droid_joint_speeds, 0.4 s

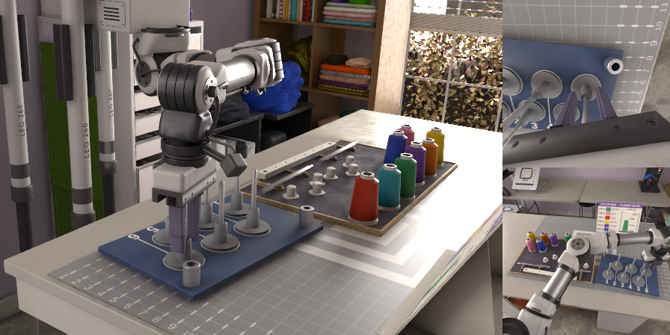R joints 9 102 94 67 77 91 89, 707 -431 53, 0 -1 -100, 27 -96 1, 34. Torso joints 638. Base. Camera 1244 -1022 436, -55 77 -32, 81 59 4

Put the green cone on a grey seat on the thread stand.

[0.01, 0.04, -0.03, -0.03, -0.03, 0.05, 0.01, 0.69, 0.000, 0.000, 0.000, 0.000]
